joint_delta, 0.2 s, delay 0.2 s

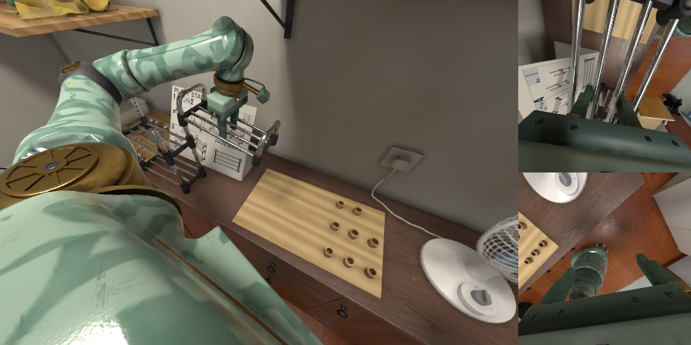R joints 46 70 -25 132 149 -147 122, 342 -334 1052, 0 1 -100, -18 -98 0, 110. L joints 92 83 -73 122 145 -142 20, 353 427 1082, -5 17 -98, -96 -29 0, 43. Torso joints 346. Base. Head 46 49. Camera 118 56 1380, 46 47 -75, 72 -70 0

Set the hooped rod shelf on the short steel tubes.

R500500500500500500500500 L520641537471551434376490 B500500500
